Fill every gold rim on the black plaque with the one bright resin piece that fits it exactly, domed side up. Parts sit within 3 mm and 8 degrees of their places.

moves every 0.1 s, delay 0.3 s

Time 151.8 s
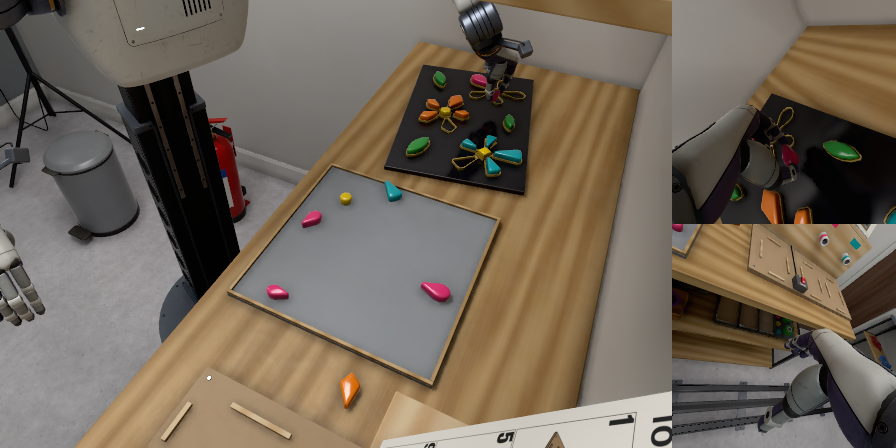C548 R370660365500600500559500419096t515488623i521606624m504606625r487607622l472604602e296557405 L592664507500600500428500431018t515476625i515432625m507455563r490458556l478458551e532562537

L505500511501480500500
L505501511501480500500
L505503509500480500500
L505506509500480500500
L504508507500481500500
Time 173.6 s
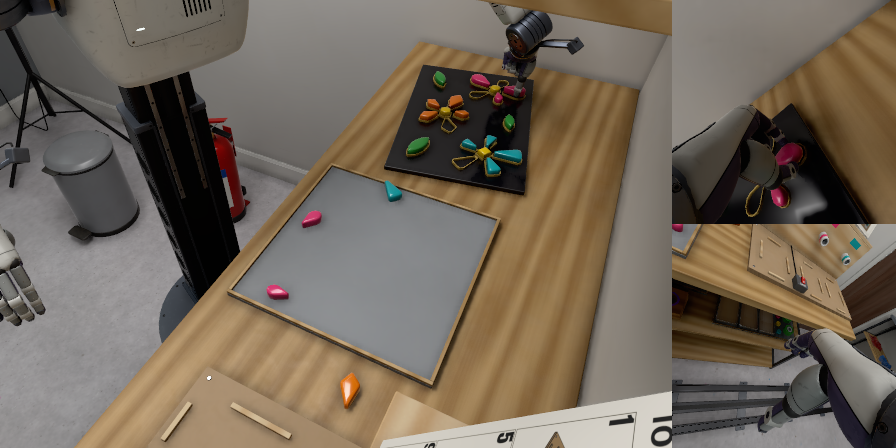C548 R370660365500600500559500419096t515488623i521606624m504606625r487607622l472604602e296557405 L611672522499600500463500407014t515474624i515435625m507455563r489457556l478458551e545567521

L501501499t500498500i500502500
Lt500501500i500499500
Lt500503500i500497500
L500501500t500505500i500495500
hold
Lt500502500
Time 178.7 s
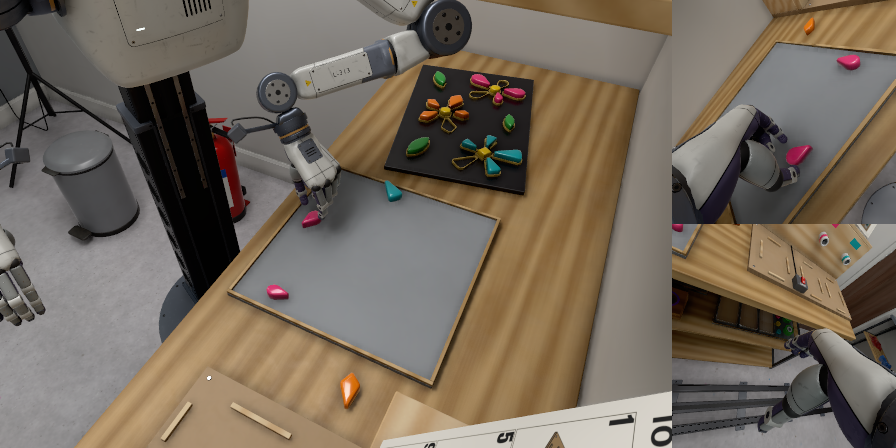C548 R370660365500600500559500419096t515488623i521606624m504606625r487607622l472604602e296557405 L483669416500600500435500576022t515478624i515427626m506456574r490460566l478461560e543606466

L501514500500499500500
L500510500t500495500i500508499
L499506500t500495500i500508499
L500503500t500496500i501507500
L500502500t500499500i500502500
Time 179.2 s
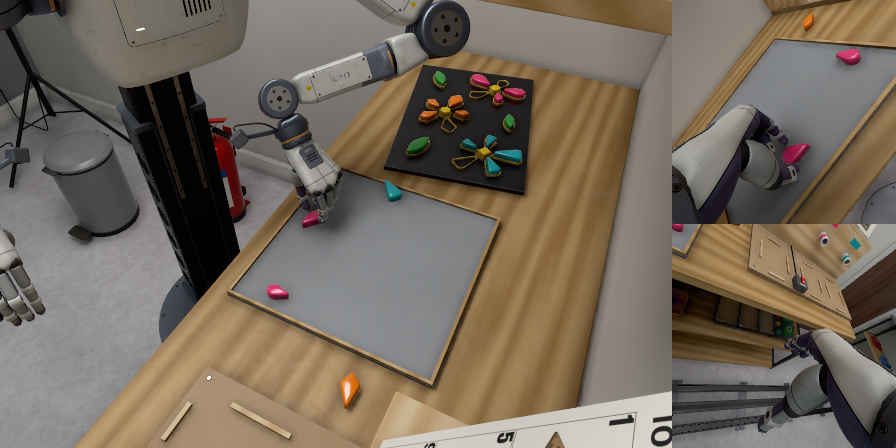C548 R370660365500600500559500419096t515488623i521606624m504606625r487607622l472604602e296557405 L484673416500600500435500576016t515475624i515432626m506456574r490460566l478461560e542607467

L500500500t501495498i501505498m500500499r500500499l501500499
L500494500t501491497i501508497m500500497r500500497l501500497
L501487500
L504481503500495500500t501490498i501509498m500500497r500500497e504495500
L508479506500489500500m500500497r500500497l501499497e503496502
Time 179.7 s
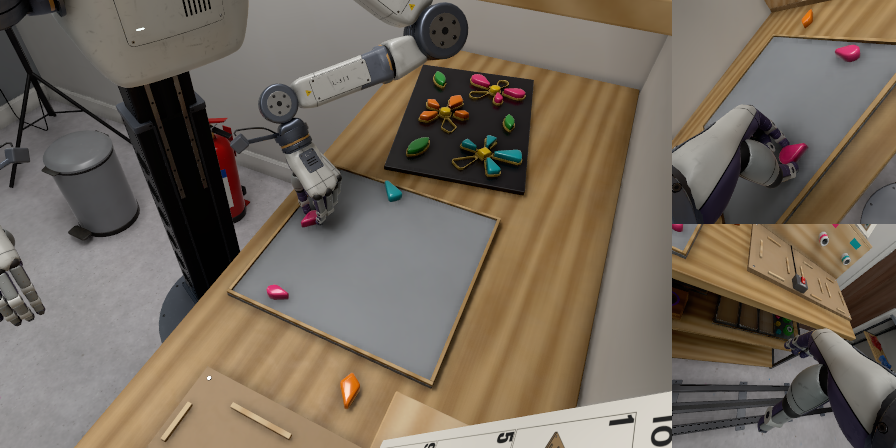C548 R370660365500600500559500419096t515488623i521606624m504606625r487607622l472604602e296557405 L484675416500600500434500576012t515473625i515436626m506456574r490460566l479461560e542608467

L516482512500484500500m500500497e504496511
L523487518500482500500m500500497r500500497e505494521
L528492522500481500500m500500497r500499497l500500498e507491527
L530496524500480500500e507488530
L531499525500480500500m500500497r500499497l500500498e506487531
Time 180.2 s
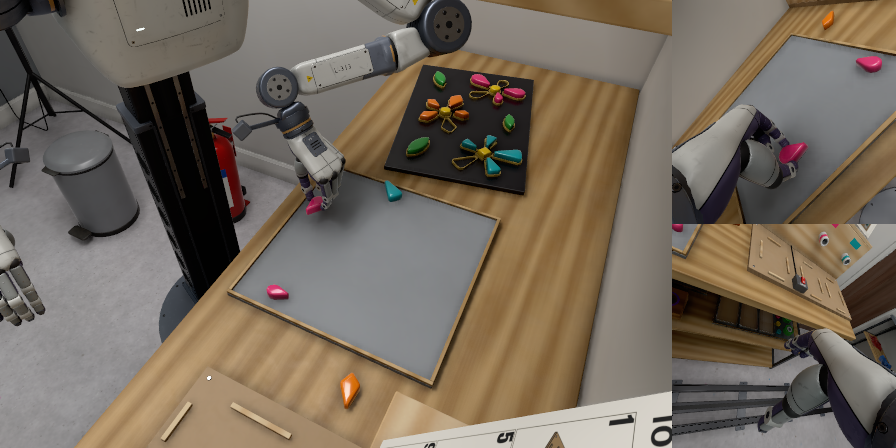C548 R370660365500600500559500419096t515488623i521606624m504606625r487607622l472604602e296557405 L487666419500600500425500566011t515472624i515437626m506456570r490460561l479460555e544606469

L531500525500480499500e505486531
L530500525501481499500m500500497r500499498l500499498e504486530
L530500525501481500500e503483530
L530500526500481500500e503481530
L530500526500480500500m500499498r500498499l500499499e502480528
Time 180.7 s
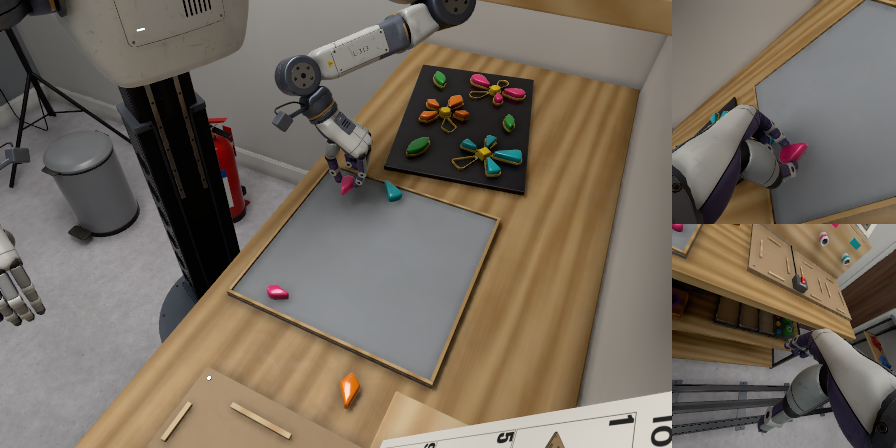C548 R370660365500600500559500419096t515488623i521606624m504606625r487607622l472604602e296557405 L503664431500600500407500536011t515472624i515437626m507456566r490459557l479460552e547600485

L529500527500481500500e500480527
L529500527500480500500e499479527
L528500527500481500500e498479525
L528500528501481500500e498478523
L528500528501481499500
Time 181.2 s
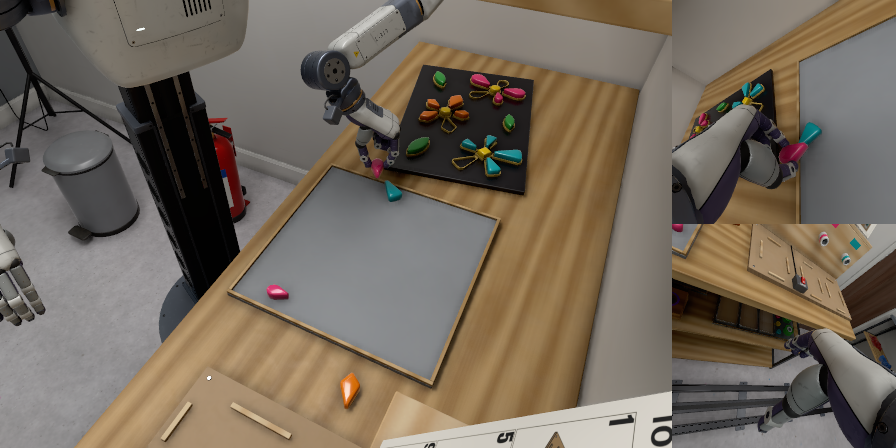C548 R370660365500600500559500419096t515488623i521606624m504606625r487607622l472604602e296557405 L518664444500600500400500503011t515472624i515437626m507455563r490457556l478459551e549590500

L528499528500480499500
L528499528500480500500
L528500529500480500500
L527500529500481500500
L526500530500481500500
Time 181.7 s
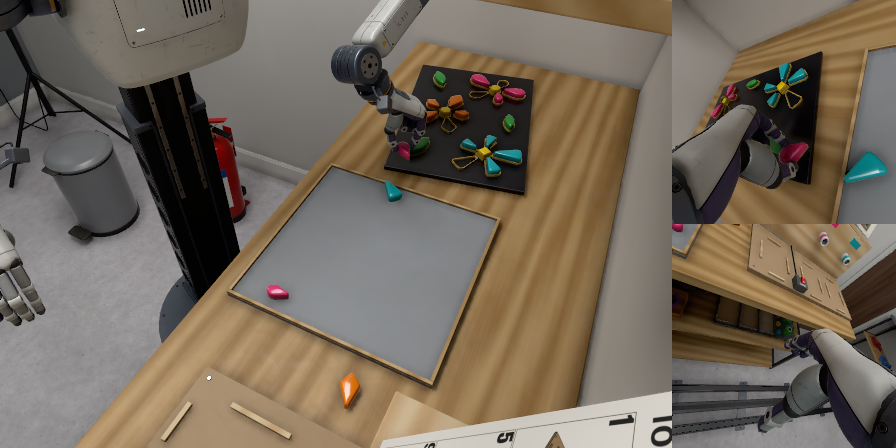C548 R370660365500600500559500419096t515488623i521606624m504606625r487607622l472604602e296557405 L533664458500600500405500469011t515472624i515437626m507455562r490457555l478458550e547579512

L526500530501481500500
L526499530501480500500
L525499530500481500500
L526500530500481500500
L525500531500481500500
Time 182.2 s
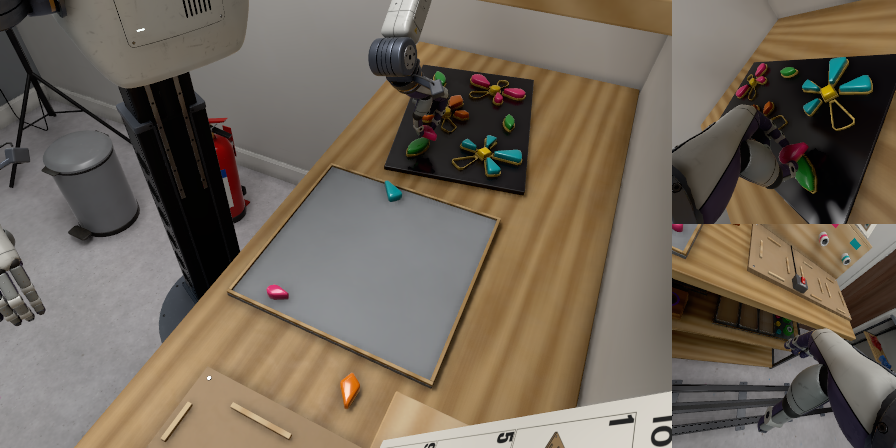C548 R370660365500600500559500419096t515488623i521606624m504606625r487607622l472604602e296557405 L547664473500600500422500438011t515472624i515437626m507455562r490457555l478458550e544569522

L525500531500480500500
L524499531500480500500
L524499531500481500500
L523500532501481500500
L523500533501481500500
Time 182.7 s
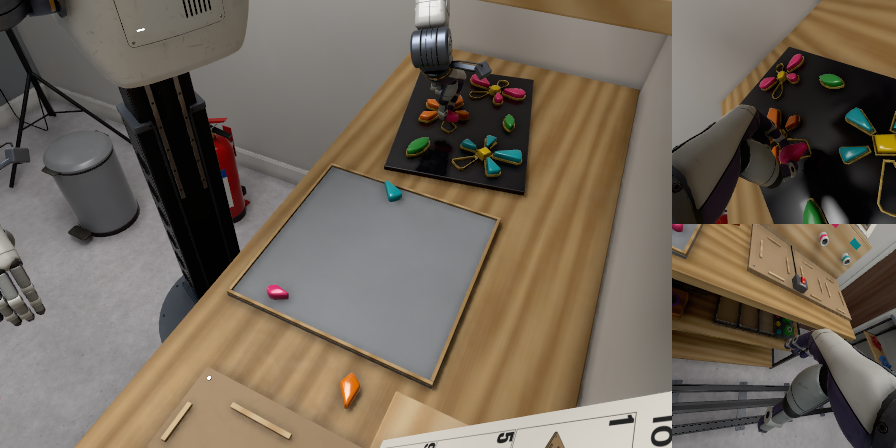C548 R370660365500600500559500419096t515488623i521606624m504606625r487607622l472604602e296557405 L560664488500600500448500415011t515472624i515437626m507455562r490457555l478458550e541561527

L523500532500481500500
L523500532500481500500
L522501533500480499500
L522503533500480499500
L520506530500481500500
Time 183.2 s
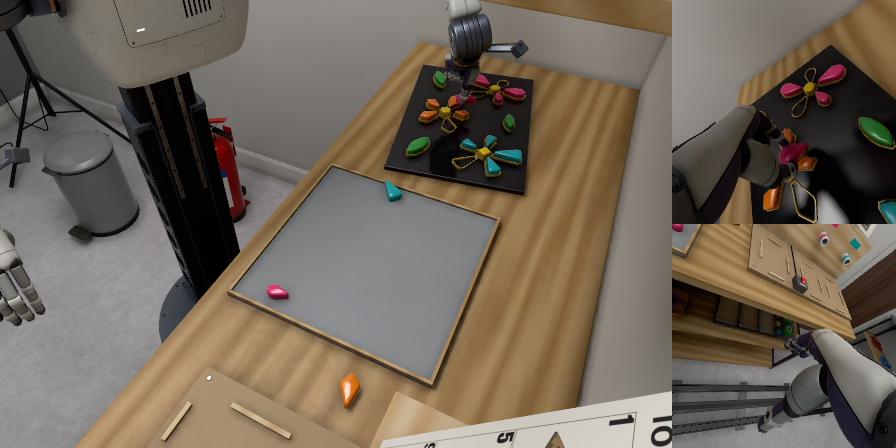C548 R370660365500600500559500419096t515488623i521606624m504606625r487607622l472604602e296557405 L573664504500600500480500402011t515472624i515437626m507455562r490457555l478458550e539558530

L517509526500482500500
L512509520501484500500
L508507514501487500500
L504504506500493500500
hold
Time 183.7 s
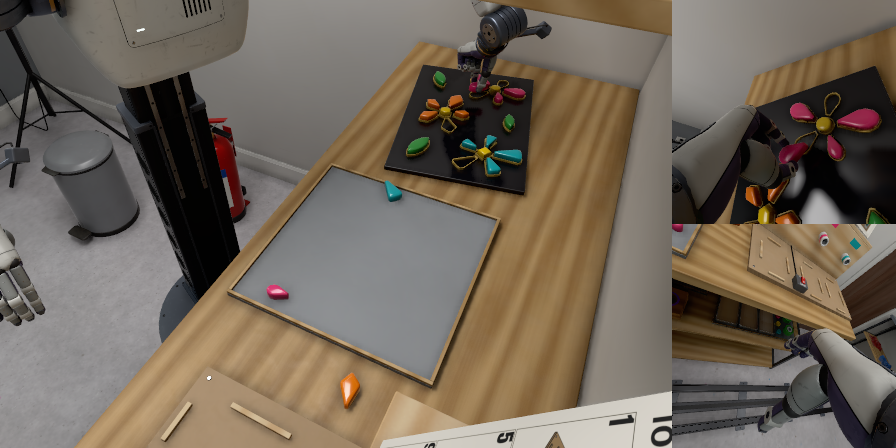C548 R370660365500600500559500419096t515488623i521606624m504606625r487607622l472604602e296557405 L583666520500600499514499401011t515472624i515436626m507455562r490457555l478458550e540560528

L500500500
hold
hold
L500505500501500500500
L499510500502501499500
L499511500
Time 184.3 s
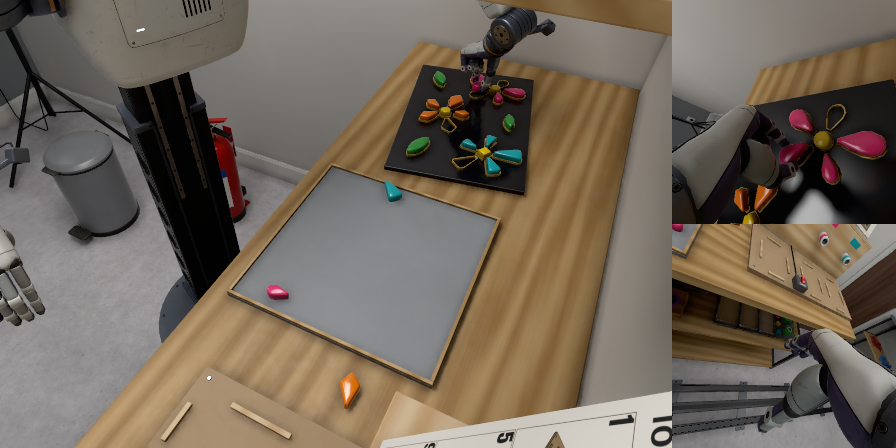C548 R370660365500600500559500419096t515488623i521606624m504606625r487607622l472604602e296557405 L586668523500600500526500403011t515472624i515436626m507455562r490457555l478458550e541562527

L500508500
L501505500
L500505500
L499504500
L498503500t500494499i501507498
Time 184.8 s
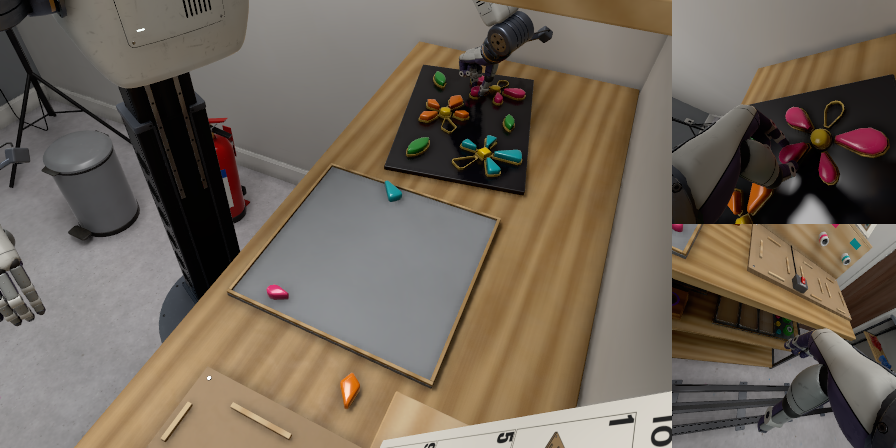C548 R370660365500600500559500419096t515488623i521606624m504606625r487607622l472604602e296557405 L586672524501600502525501403011t515472624i515436626m507455562r490457555l478458550e542564525

Lt500498500i500502500
Lt500501500i500499500
Lt500503500i500496500
Lt500505500i500495500
Lt500506500i500493500m500501505r500502504l501502502
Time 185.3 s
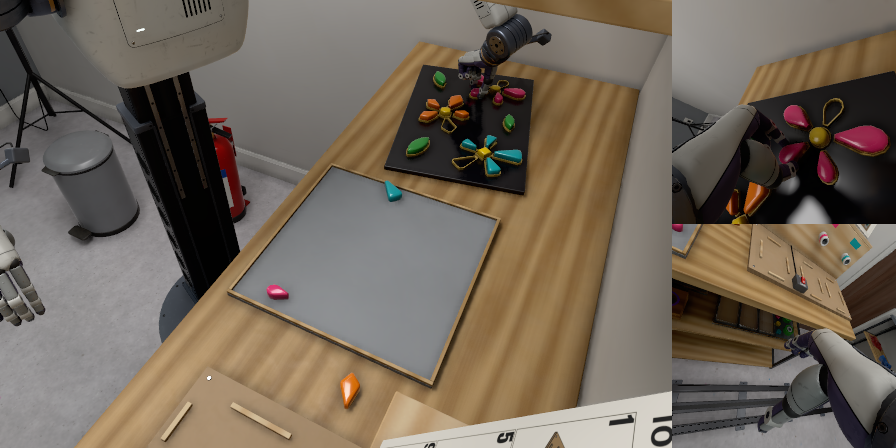C548 R370660365500600500559500419096t515488623i521606624m504606625r487607622l472604602e296557405 L585673524501600502525501403012t515473625i515436626m507455562r490457555l478458550e542565524

Lm500501506l501502505
Lt499500500i500498500m500499507r500502507l500501504
L500499500t500498500m500500506l500501506
L501494500m500500505r500500502
L500489499500501500500m500500502r500500502l501501504
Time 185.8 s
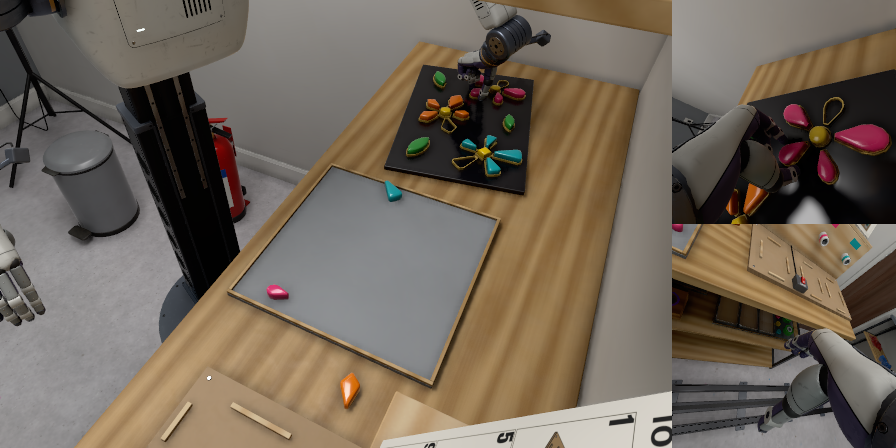C548 R370660365500600500559500419096t515488623i521606624m504606625r487607622l472604602e296557405 L585674524501600502525501403022t515479624i515429626m507456567r490459559l479460554e542565524

L496484494500505501500m500500502r500500502
L491483487500511501500t500502500i500499500
L484485475500516500500r500500502
L477489465499519500500m500501501
L472494456499520500500r500501501
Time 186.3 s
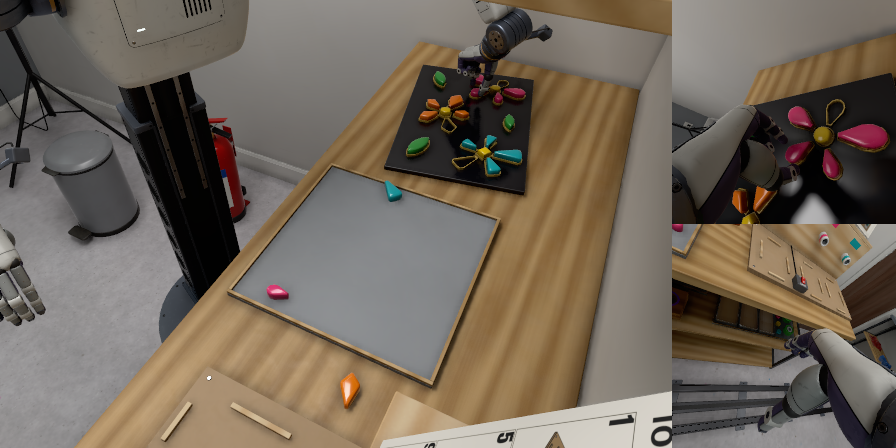C548 R370660365500600500559500419096t515488623i521606624m504606625r487607622l472604602e296557405 L584669522500600502520501402020t515477624i515429626m507456572r490459564l479461559e541563526

L470497454500520501500
L469500451500520501500
L469500451500519500500
L469500452499519500500
L469500452499520501500
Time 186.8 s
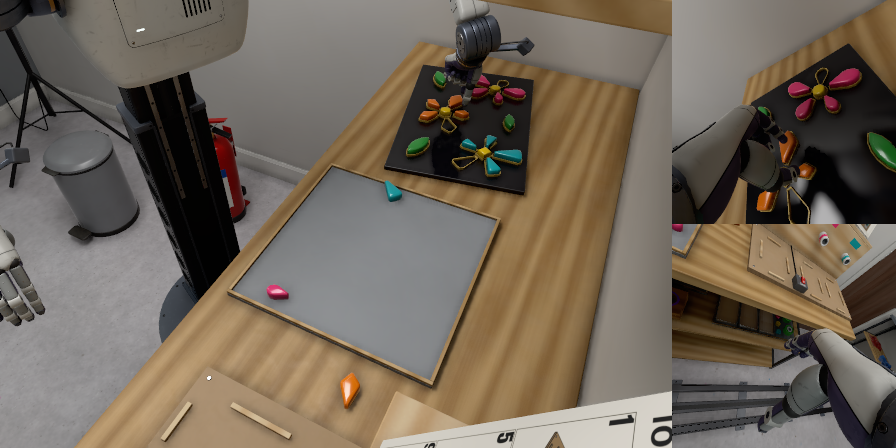C548 R370660365500600500559500419096t515488623i521606624m504606625r487607622l472604602e296557405 L571665503501600501486501401021t515479624i515428626m507457574r491460566l479461559e540559528

L469501452500520501500
L468501452500520501500e513523476
L469501453500519500500
L470500451499520500500
L468501452500520501500
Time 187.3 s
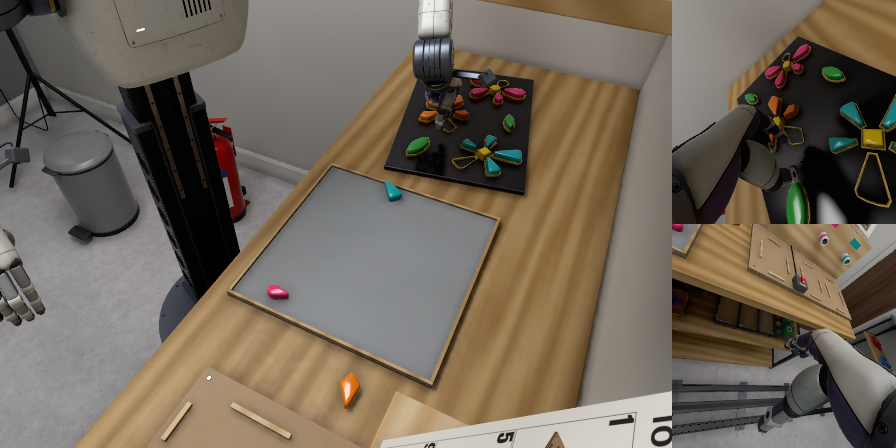C548 R370660365500600500559500419096t515488623i521606624m504606625r487607622l472604602e296557405 L554665478500600501453501412021t515479624i515428626m507457574r491460566l479461559e544568522

L469501452500520500500
L470502452499520500500
L469504452499520500500e505528456
L471506456500519500500
L475508461500519500500
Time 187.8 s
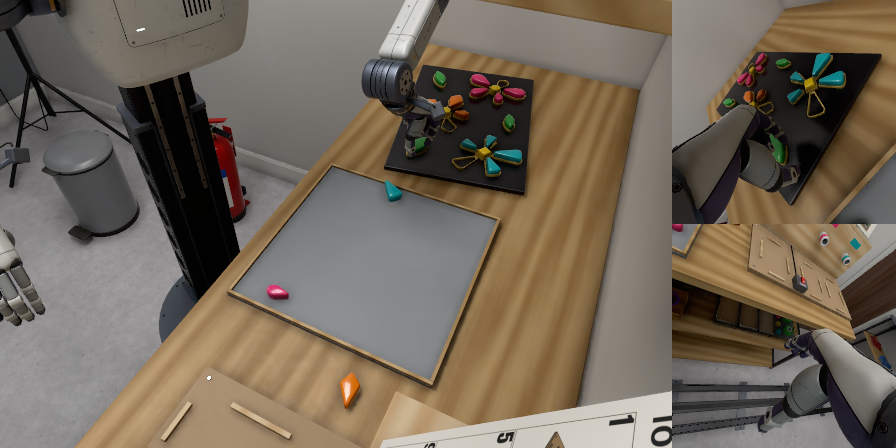C548 R370660365500600500559500419096t515488623i521606624m504606625r487607622l472604602e296557405 L538665454500600500425500434021t515479624i515428626m507457574r491460566l479461559e549581506

L481509471500517500500
L487507481500513500500
L494504492500507500500
hold
hold
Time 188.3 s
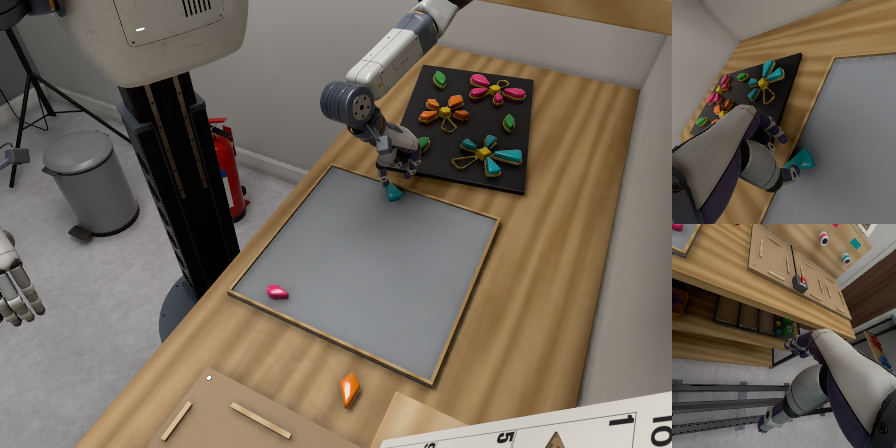C548 R370660365500600500559500419096t515488623i521606624m504606625r487607622l472604602e296557405 L525668434500600500408500461021t515479624i515428626m507457574r491460566l479461559e550594486

L500500500
hold
L500504499
L500510499500500498500
L500513500t500495500i500507500
L499512500
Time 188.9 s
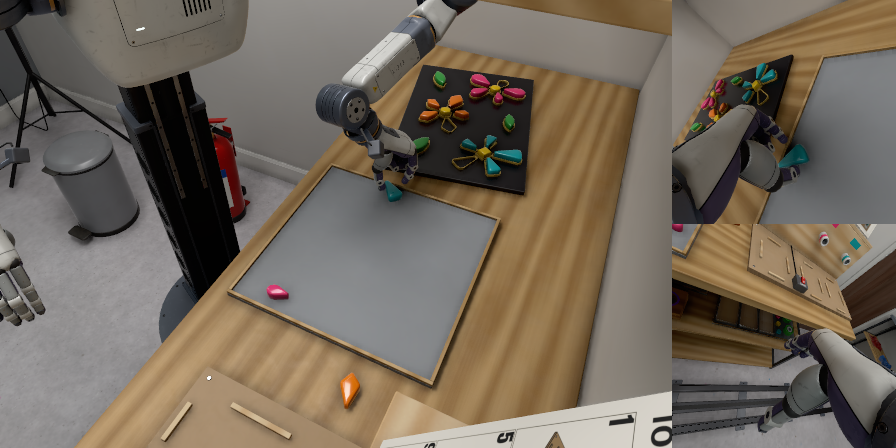C548 R370660365500600500559500419096t515488623i521606624m504606625r487607622l472604602e296557405 L524669433500600500406500465021t515479624i515428626m507457574r491460566l479461559e549595484

L500509500t500495500i500507500
Lt500495500i500507500
L500502501t500496500i501507500
Lt500499500i500504499
L500501500501500500500t500494498i501507497m500500499r500500499l500499499
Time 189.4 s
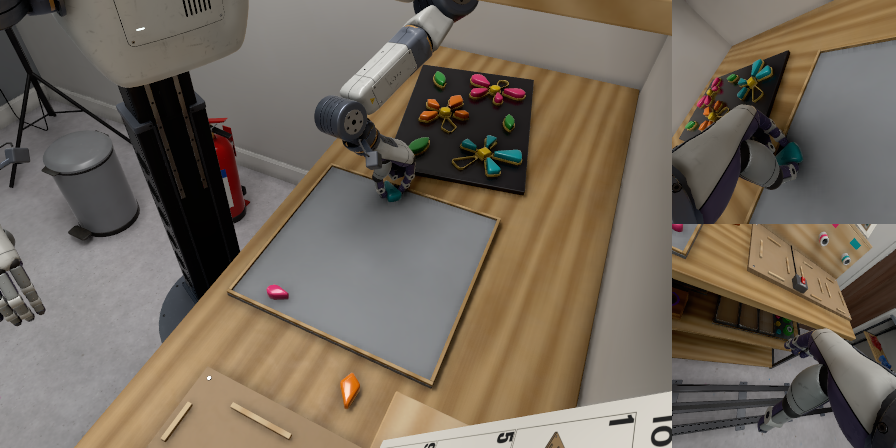C548 R370660365500600500559500419096t515488623i521606624m504606625r487607622l472604602e296557405 L524674433502600500406502465013t515474624i515435626m507457574r491460566l479461559e548598483

Lt500491497i501509496m500500497r500500497l500500497e501499496
L500497500500500501500l501500497
L501490500499500502500t501490498i501509498m500500497r500500497l501500497
L502484501499503502500m500500497r500500497l501499497
L504479503499509501500m500500497
L508480505500514500500m500500497r499500497l500500498
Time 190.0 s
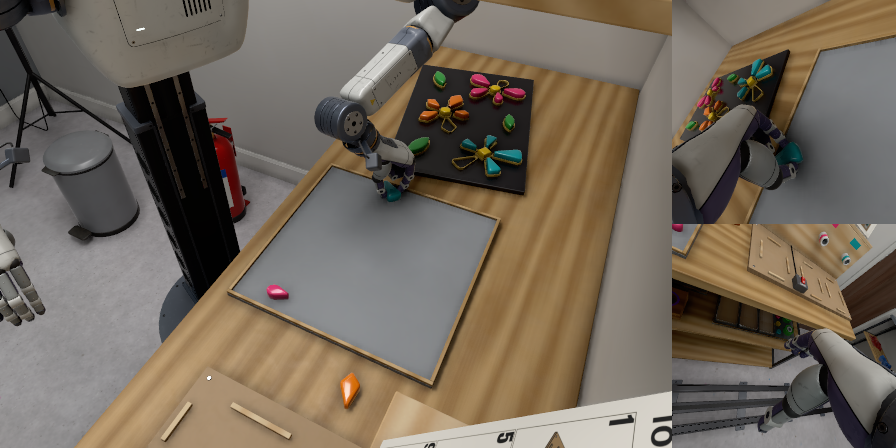C548 R370660365500600500559500419096t515488623i521606624m504606625r487607622l472604602e296557405 L524674433502600501406502465011t515473624i515438625m507457572r491460563l479461557e548598482

L513484508500518500500m500500497r499500497l500500498
L517489510500520500500
L520494512500520500500m500500497r500499498l500499498
L521497513500520500500
L520499513500520500500
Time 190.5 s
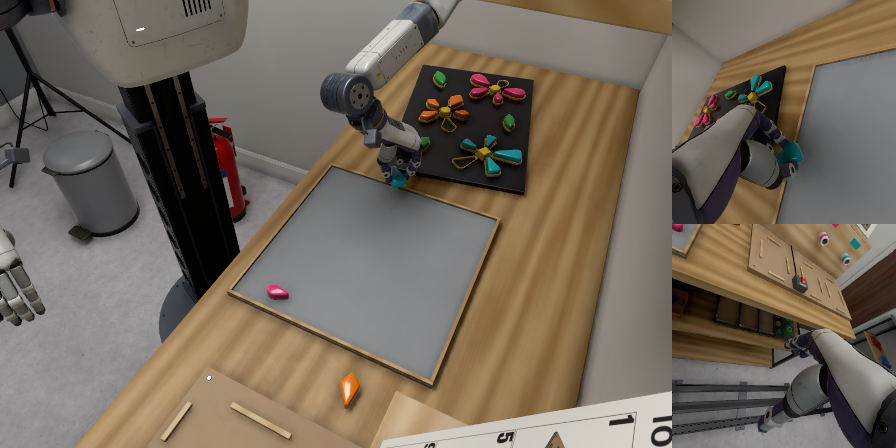C548 R370660365500600500559500419096t515488623i521606624m504606625r487607622l472604602e296557405 L527666435500600500402500482011t515473624i515437626m507456567r490460559l479461553e551590490

L520499513499520500500m500499498r500499499l500499499
L520500513499520500500
L521500513500520500500
L521499513500521500500r500498499l500499500
L521499513499520500500
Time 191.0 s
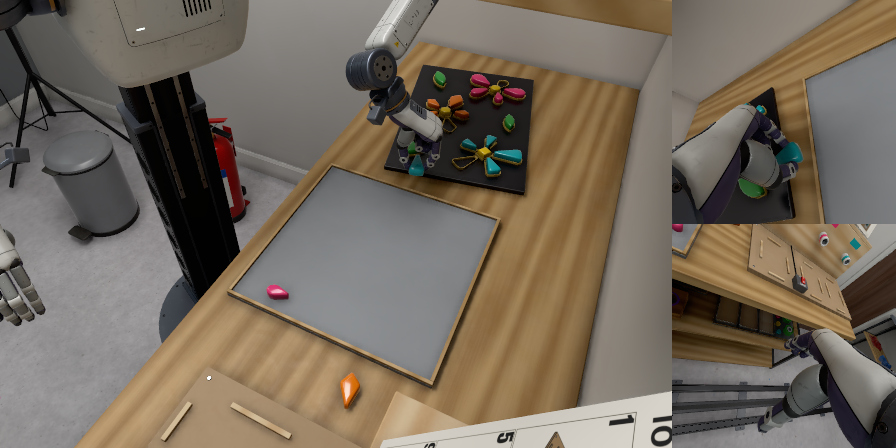C548 R370660365500600500559500419096t515488623i521606624m504606625r487607622l472604602e296557405 L538664441500600500402500518011t515473624i515437626m507456564r490459557l479459552e549576509

L521500514499520500500
L521500513500520500500
L521500513500520500500
L521500513499520500500
L521502513499520500500
